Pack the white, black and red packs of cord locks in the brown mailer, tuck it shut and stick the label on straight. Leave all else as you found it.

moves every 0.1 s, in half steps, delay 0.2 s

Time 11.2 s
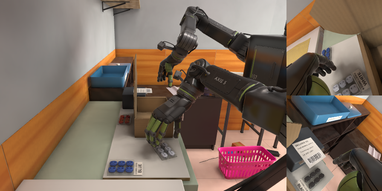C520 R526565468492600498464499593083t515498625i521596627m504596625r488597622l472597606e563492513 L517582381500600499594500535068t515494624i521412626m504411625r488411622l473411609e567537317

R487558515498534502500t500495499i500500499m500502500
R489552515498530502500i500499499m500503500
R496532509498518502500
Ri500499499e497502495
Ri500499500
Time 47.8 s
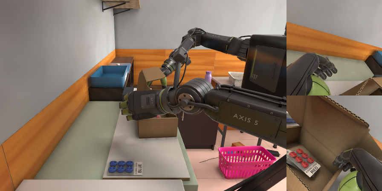C520 R513575452487595472411477460071t514504624i521589625m504589625r488590622l472591609e577516540 L500558391495550586600500506048t514484624i521421625m504420625r487420622l472419609e586539302

Rr499500501
Lt501505500
Rt503501500 Lt501505500
L506500507t501506500
L513502514500498500500
L518504521
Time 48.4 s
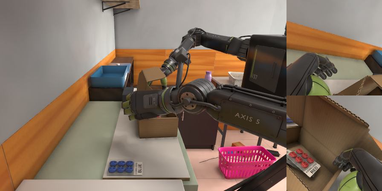C520 R513575452487595472411477460070t514504624i521589625m504590625r488590622l472591609e577516540 L500558391495550586600500506049t515485624i521421625m504420625r487420622l472419609e586539302

Rt503502501 L517502523500498500500
L511502526500498500500t501505500
L508502527e487502509
Rt504501500 L504502528
Rt504501500r499499500 L499502527t501502500
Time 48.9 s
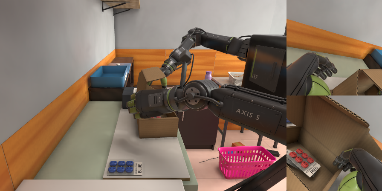C520 R513575452487595472411477460070t514504625i521589625m504590625r488590622l472591609e577516540 L504559397493550586600500508052t515488624i521421625m504420625r487420622l472419609e585540302

L497502527t500497500i500502500r500502500l500501500
L495502526t500486499i500506500m500503500
L495502526t501478497i500510499m500505499r500505500l500504500
L495502524t502469493i500516497m500509499
L495500524t503474492i500515496m500509498r500506500l500507500
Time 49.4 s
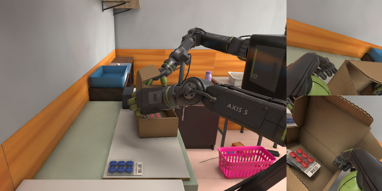C520 R513575452488595472411477460070t515504624i521589625m504590625r488590621l472591609e577516540 L504560403493550586600500508049t515486624i521423625m504421625r487421622l472419609e581542305

Rm499499500 L494500522t502483495i499513497
Rm499499501 L494498522t501492498i499513497m500507499r500508500l500508500
L493498518t500501502i500507500m500505501r500508500l500508500
Rr499499501 L493498514t501494499i500511498m500505500
Rt504502500 L493498507t501491496m500504499
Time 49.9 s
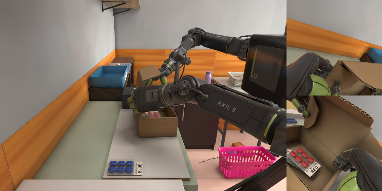C520 R513575452488595472411477460070t515504624i521589625m504589625r487590621l472591609e577516540 L501561409493550586600500508006t516458619i520439623m504434623r487431622l472430609e576545310

Rm500499500 L495498503t502485494i500512497m500507499r500505500l500504500
L496498503i500512496m500506499r500505500l500505500
L496498503i500513496m500506499r500505500
Lt501487495i499512496r501505498l501504500
L495500503t501483493i499513495m500506498r501505498
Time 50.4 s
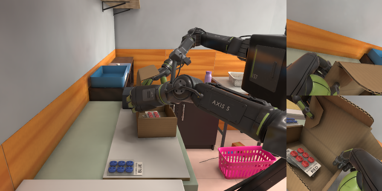C520 R513575451487595472411477460070t516505624i521589625m504589626r487590621l472591609e577516540 L499561410493550586600500508003t516458620i521441624m504439623r487438622l472437609e575545311

Rt502501500 L491500504i499514495l501502500
L493500504t502481492i499515495m501506498r500503499
Rm500500499 Li499515494m501507498
Rr500499501
hold
